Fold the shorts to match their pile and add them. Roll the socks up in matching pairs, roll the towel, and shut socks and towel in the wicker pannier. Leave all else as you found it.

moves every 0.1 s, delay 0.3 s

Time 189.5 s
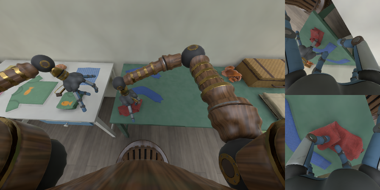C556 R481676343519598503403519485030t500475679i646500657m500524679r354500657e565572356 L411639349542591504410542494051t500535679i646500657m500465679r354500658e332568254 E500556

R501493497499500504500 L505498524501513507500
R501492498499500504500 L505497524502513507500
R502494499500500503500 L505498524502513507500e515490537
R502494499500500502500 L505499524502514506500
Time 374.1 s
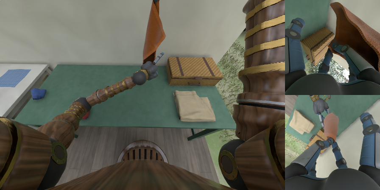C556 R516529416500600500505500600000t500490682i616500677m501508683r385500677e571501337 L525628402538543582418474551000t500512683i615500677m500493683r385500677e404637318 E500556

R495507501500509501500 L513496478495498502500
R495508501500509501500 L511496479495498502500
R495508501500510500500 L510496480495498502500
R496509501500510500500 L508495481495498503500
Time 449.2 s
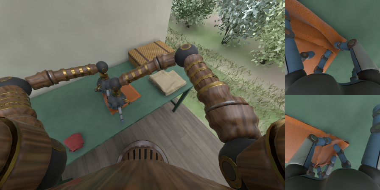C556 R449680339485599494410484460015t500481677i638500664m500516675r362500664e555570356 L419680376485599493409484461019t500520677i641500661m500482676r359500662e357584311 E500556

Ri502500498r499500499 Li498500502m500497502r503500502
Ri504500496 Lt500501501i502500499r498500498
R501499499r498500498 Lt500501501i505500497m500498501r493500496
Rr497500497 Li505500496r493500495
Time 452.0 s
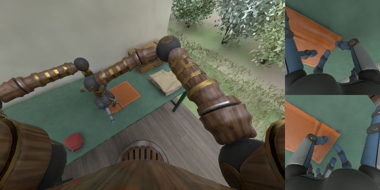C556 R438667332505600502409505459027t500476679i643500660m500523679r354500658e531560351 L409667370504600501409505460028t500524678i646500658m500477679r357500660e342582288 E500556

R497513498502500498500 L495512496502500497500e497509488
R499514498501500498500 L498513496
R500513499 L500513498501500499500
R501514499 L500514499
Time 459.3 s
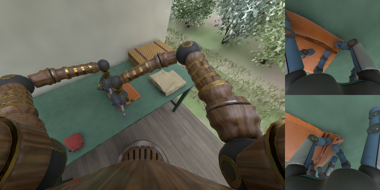C556 R455679343491600496409490461010t500483675i632500669m500513673r368500669e556567356 L425679380490599496409489461028t500524679i646500658m500476679r358500661e359584313 E500556

R503490500501500498500i506500496r495500497 L502491499502500498500r497500497
R502485500501499497500i511500493r491500494 L501487499502500497500r497500497
R501484499501499497500t500497501i516500489m500505502r484500489e493488500 L500486499501500497500r497500497
R500485498502500497500i514500490r485500488e491487499 L499487499501500497500r497500497e499499499
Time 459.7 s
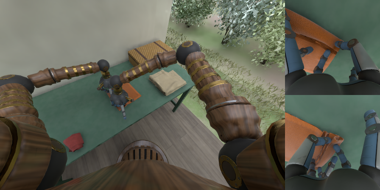C556 R455679343492600496409491461018t500480677i623500673m500518676r374500672e556567356 L426679380491600496409490460028t500524679i646500658m500476679r360500663e359584313 E500556

R499489498502500497500i511500492e491492499 L499489498501500497500e494497494
R499494499i507500495e495499500
Re498501500 Le500499500
Lr494500495
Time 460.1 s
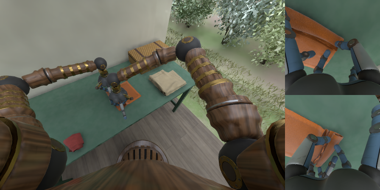C556 R456673343496600498409496460026t500477678i639500663m500522679r359500662e554561356 L426674381495600498408495460028t500524679i646500658m500476679r362500665e356582310 E500556

hold
hold
Ri502500498 Lr495500496
R500498498 L500498498r495500496
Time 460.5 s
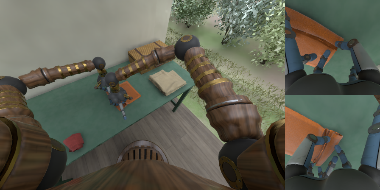C556 R455672343498600499409497460028t500477679i645500659m500524679r354500657e552560356 L426673380497600499408497460028t500524679i646500658m500476679r363500665e355581309 E500556

R496493496501500499500 L495493496501500498500r495500496
R490489493501500497500 L489488494501500497500r496500496
R485489491502501497500 L485487492501500496500r497500497
R483491490502500497500 L483489491502500496500
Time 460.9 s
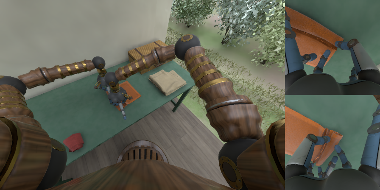C556 R455671343498600499409497460028t500477679i644500659m500524679r354500657e552560355 L425672380497600499408497460028t500524679i646500658m500476679r358500662e355581309 E500556

R483493491501500497500 L483491491502499497500
R484495491501500497500e474499495 L485493492501500498500
R491497493e482497496 L491496495500500499500
Re494499499 Le499498499
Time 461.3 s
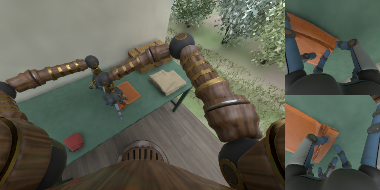C556 R449667340502600501408502460028t500477679i644500659m500524679r354500657e544558354 L419668377502600501408503460028t500524679i646500658m500476679r355500658e349580300 E500556

hold
hold
R501500499
hold
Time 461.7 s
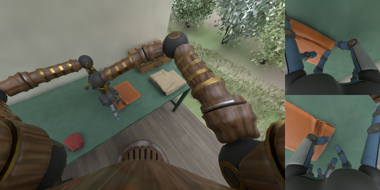C556 R445665338505600502409505460028t500477679i644500659m500524679r354500657e538556353 L415666375505600502409505460028t500524679i646500658m500476679r354500658e346579295 E500556

R499499499 L500498498
hold
hold
L501499499
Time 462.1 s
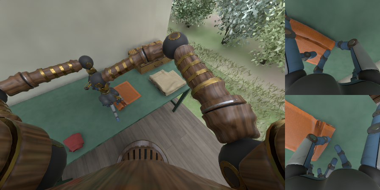C556 R445666338504600502409505460028t500477679i644500659m500524679r354500657e538557353 L415666375504600502409505460028t500524679i646500658m500476679r354500658e346579295 E500556

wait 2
R503505501502500497500t500497500m500502500 L502505500502500497500t500502500m500498500
R506511503503500493500 L503511502503500493500
R506514503503500492500t500498500 L503514502503500491500
R504513502504500492500 L502514502504500492500
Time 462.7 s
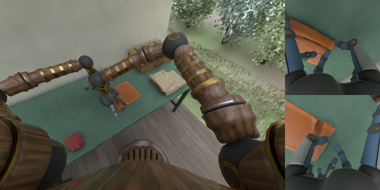C556 R445666338504600502409505460028t500477679i644500659m500524679r354500657e537557353 L415666375504600502409505460028t500524679i646500658m500476679r354500658e346579295 E500556

R503513501504500493500 L502514501504500493500
R503514500503500495500 L502513500503500495500
R502515500501500497500e487509496 L501513500501500497500
R502515499 L501514499
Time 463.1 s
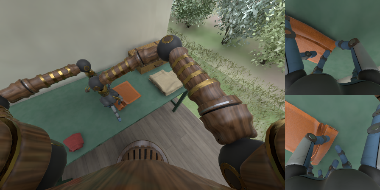C556 R447672340515599507410517460032t500474679i644500659m500526679r354500657e531559351 L416672377515599507410517460032t500526679i646500658m500475679r354500658e344587289 E500556

R501514499 L501515499
R500513499 L501514499
R500508499 L501508499
Le500499502
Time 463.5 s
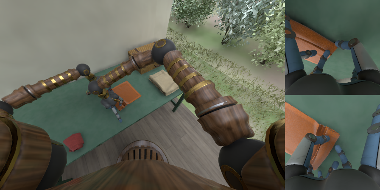C556 R448678340521597509411522461032t500474679i644500659m500526679r354500657e526563350 L417677377521597508411522461032t500526679i646500658m500474679r354500658e344593286 E500556

Lm500499500
L500501499500500501500
Rt500502501i502500498m500497500 L501501499t500497500m500502501
R503500500501501499500t500504500m500495500 L502502499500500500500t500495500m500503501
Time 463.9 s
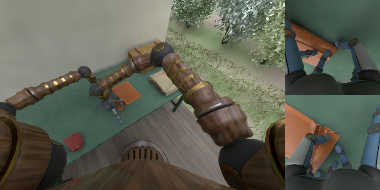C556 R447682340521597509411522461032t500474679i644500659m500526679r354500657e525565349 L417682377521597509411523461032t500526679i646500658m500475679r354500658e345595286 E500556

R504501500502501498500t500505500m500495500 L503503499501500499500t500495500m500503501
R504501500502500497500t500505500m500494500 L503502500502500497500t500495500m501503501
R503500500501500496500t500504501m500494500 L503502500502500496500t500496500m501503501
R503500500502500495500t500504501m500494500 L503502500502500496500t500496500m501503501
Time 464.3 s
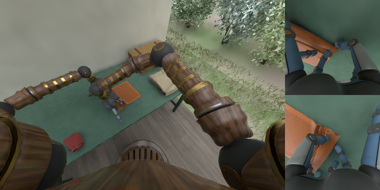C556 R448682341521597509411523461028t500476679i644500660m500524679r354500657e524565349 L417682377521597509411523461026t500523679i646500658m499478678r354500658e345595285 E500556

R503501500502500495500t500504500m500494499e485499494 L504501500502500495500t500496501m501503501
R504501500503500494500t500505500m500494499 L504501499502500493500t500497501m501503501
R503501499503500492500t500505500m500494499 L504502499503500492500t500496501m501503501
R503501499504500490500t500504500m500494500 L504502500504500490500t500495500m501505500
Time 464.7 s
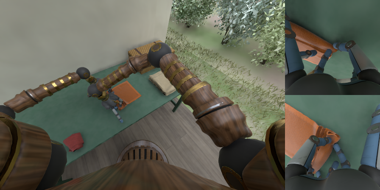C556 R449682341526596511412528462017t500482679i643500660m500518679r354500657e521565348 L417682378526596512412528462015t500517678i646500658m499482678r354500658e344598282 E500556

R502500499505500489500t500505500m500494499 L503502500505500489500t500495500m501506499
R502501499504500491500t500505500m500493499 L502502500504500492500t500495500m500507499
R502501499502500495500m500492500 L501501499502500495500t500495500m500503499
R503501500501500498500t500506497i502500498m500491496r501500501 L502501500501500497500t500496498m500509496r501500501
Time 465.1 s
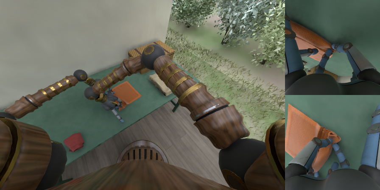C556 R450683342538591517416541464005t500488679i643500660m500513680r354500657e513566344 L419683378538591516416541463006t500511679i646500658m500485680r354500658e344604275 E500556

R504501500t500512494i499500501m500484492r504500504 L503501500t500492495i496500503m500516492r506500505
Rt500516491i494500505m500481489r507500506 Lt500489493i492500507m500521489r508500506
Ri492500507r508500506 Lr508500506
Ri491500507r508500506 Li492500506r508500506
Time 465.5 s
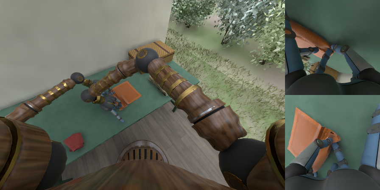C556 R451683342545587520420550465002t500487682i643500660m500509682r354500657e508567341 L420683379546587520421550465003t500507680i646500658m500484681r354500658e345609270 E500556

Ri492500506r508500506 Li492500506r508500506
R501500498r508500505 L500500498i492500506r508500505
R496498495i497500502r508500505 L497497495i492500505r508500505
R491496491i498500501r508500505 L494494492r508500505
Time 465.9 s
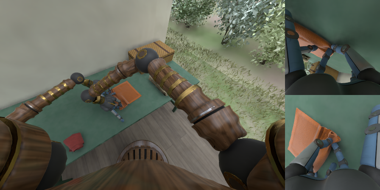C556 R451683342546587520421550465001t500488681i635500667m500509681r363500664e507567341 L420683379546586520421550465002t500507679i638500664m500486681r363500665e345609270 E500556

R488495488499500502500r508500505 L491493490499500503500i497500502r508500505
R487494487498500504500i498500501r508500505e497498498 L489493490498500505500i495500503r509500505
R489494489497500506500i496500502r509500504e501496501 L491493492497500507500i494500503r508500504e494483506
R491494492497500508500i495500503r508500504 L494493493497500508500i497500502e495481510
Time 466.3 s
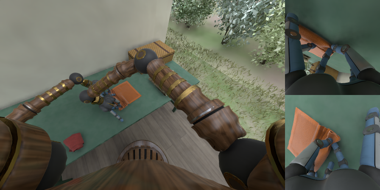C556 R449682341546587520421550465001t500488681i630500670m500509681r371500670e505568340 L419682377546586520421550465001t500507679i629500671m500487681r372500670e344608268 E500556

R497493497496500511500i495500503 L498493496495500511500i498500501r504500502e498477521
R503493499494500513500i496500502 L503494499494500513500i498500501e502476533
R506493502494500515500 L506492502493500515500i499500500
R506493502494501515500i498500501 L506492503493500515500i499500500
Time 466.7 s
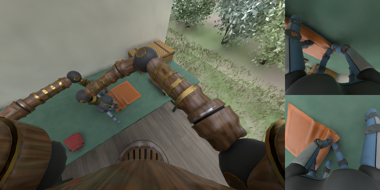C556 R444680336540590517418544464001t500488681i626500672m500509681r381500675e507565341 L414679374539590518417543464001t500508679i623500674m500487681r382500676e342601269 E500556

R506493503493501515500i497500501 L506492503494501515500i498500501
R507493503493500515500e545502515 L507493502494501515500i497500501
R509494504494500515500e547501513 L509494503494500515500i497500501
R510494505494500515500i497500501 L510494505494500515500i497500501
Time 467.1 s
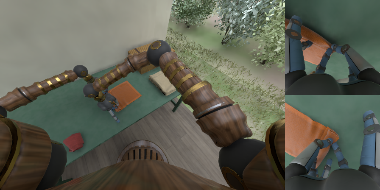C556 R444677336522597510411524461001t500489681i622500675m500509681r385500677e523563348 L414677373521597509411523460001t500508680i621500675m500487681r385500677e343590284 E500556

R511495506493500515500i497500501 L510494506494500516500i497500501
R512496507493500515500 L512495507493500516500
R512498507494500516500 L512497507493500515500
R512499507494500516500e551520500 L512499507494500515500e538491542
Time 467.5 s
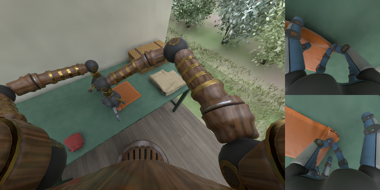C556 R446675337500600500408500460001t500489681i619500676m500509682r385500677e543563354 L416675375499600500408499460001t500508680i618500676m500487681r385500677e350581301 E500556

R513501508494500515500 L512501507494500515500e540493540
R513502508494500515500 L513502507494500515500
R513504508494500514500 L514503507495500514500
R513505508495500512500 L514504508496500513500
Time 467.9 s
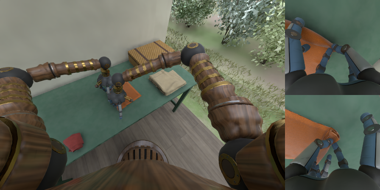C556 R449673340475596489412472462001t500489681i616500677m500510682r385500677e565570356 L420673378474596488412472461001t500508680i616500677m500488680r385500677e363576320 E500556

R513507508495500511500 L512507508496500511500
R512508508496500510500 L511509507496501509500
R507506505 L507506503498501506500
L503502500
